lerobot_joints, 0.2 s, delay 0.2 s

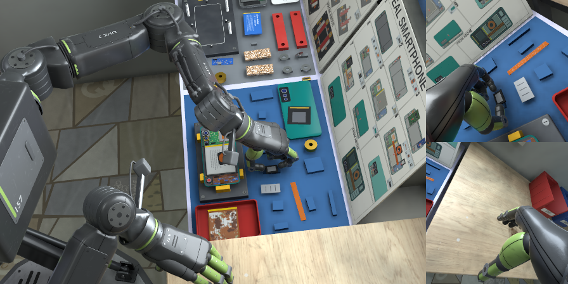R joints 99 43 -68 110 -108 98 -119, 491 -155 175, 0 0 -100, 100 0 0, 96, tips 15 -12 123, 21 106 124, 4 106 125, -13 107 122, -28 104 102. L joints 86 41 -84 101 51 -85 76, 567 194 5, 0 -1 -100, -96 -29 0, 15, tips 17 -26 107, 17 -68 108, 7 -44 67, -10 -42 60, -22 -40 54. Torso joints 261. Base. Camera 740 -680 1264, -20 58 -79, 97 20 -9
{"right_j1.pos": 99.3, "right_j2.pos": 43.3, "right_j3.pos": -68.1, "right_j4.pos": 109.7, "right_j5.pos": -108.2, "right_j6.pos": 98.2, "right_j7.pos": -118.7, "right_grip.pos": 100, "right_thumb_x.pos": 14.9, "right_thumb_y.pos": -12.0, "right_thumb_z.pos": 123.1, "right_index_x.pos": 21.1, "right_index_y.pos": 105.6, "right_index_z.pos": 124.2, "right_middle_x.pos": 3.9, "right_middle_y.pos": 106.3, "right_middle_z.pos": 125.3, "right_ring_x.pos": -12.5, "right_ring_y.pos": 106.7, "right_ring_z.pos": 121.6, "right_little_x.pos": -28.2, "right_little_y.pos": 104.4, "right_little_z.pos": 102.2, "left_j1.pos": 85.7, "left_j2.pos": 41.2, "left_j3.pos": -83.6, "left_j4.pos": 100.6, "left_j5.pos": 51.5, "left_j6.pos": -84.7, "left_j7.pos": 76.2, "left_grip.pos": 16, "left_thumb_x.pos": 17.2, "left_thumb_y.pos": -25.7, "left_thumb_z.pos": 107.1, "left_index_x.pos": 17.4, "left_index_y.pos": -67.8, "left_index_z.pos": 108.2, "left_middle_x.pos": 6.6, "left_middle_y.pos": -44.0, "left_middle_z.pos": 67.2, "left_ring_x.pos": -10.3, "left_ring_y.pos": -41.5, "left_ring_z.pos": 59.9, "left_little_x.pos": -21.9, "left_little_y.pos": -39.7, "left_little_z.pos": 53.8, "t1.pos": 261.0, "forward.pos": 0.0, "left.pos": 0.0, "turn_left.pos": 0.0}

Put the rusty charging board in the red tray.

{"right_j1.pos": 99.3, "right_j2.pos": 43.3, "right_j3.pos": -68.1, "right_j4.pos": 109.7, "right_j5.pos": -108.2, "right_j6.pos": 98.2, "right_j7.pos": -118.7, "right_grip.pos": 100, "right_thumb_x.pos": 14.9, "right_thumb_y.pos": -12.0, "right_thumb_z.pos": 123.1, "right_index_x.pos": 21.1, "right_index_y.pos": 105.6, "right_index_z.pos": 124.3, "right_middle_x.pos": 3.9, "right_middle_y.pos": 106.3, "right_middle_z.pos": 125.3, "right_ring_x.pos": -12.6, "right_ring_y.pos": 106.7, "right_ring_z.pos": 121.6, "right_little_x.pos": -28.2, "right_little_y.pos": 104.3, "right_little_z.pos": 102.2, "left_j1.pos": 86.3, "left_j2.pos": 41.1, "left_j3.pos": -83.2, "left_j4.pos": 100.7, "left_j5.pos": 52.0, "left_j6.pos": -85.3, "left_j7.pos": 75.9, "left_grip.pos": 16, "left_thumb_x.pos": 17.2, "left_thumb_y.pos": -25.7, "left_thumb_z.pos": 106.0, "left_index_x.pos": 17.5, "left_index_y.pos": -67.9, "left_index_z.pos": 108.2, "left_middle_x.pos": 6.6, "left_middle_y.pos": -43.2, "left_middle_z.pos": 73.8, "left_ring_x.pos": -10.3, "left_ring_y.pos": -39.5, "left_ring_z.pos": 64.5, "left_little_x.pos": -20.6, "left_little_y.pos": -38.6, "left_little_z.pos": 59.7, "t1.pos": 261.0, "forward.pos": 0.0, "left.pos": 0.2, "turn_left.pos": 0.0}
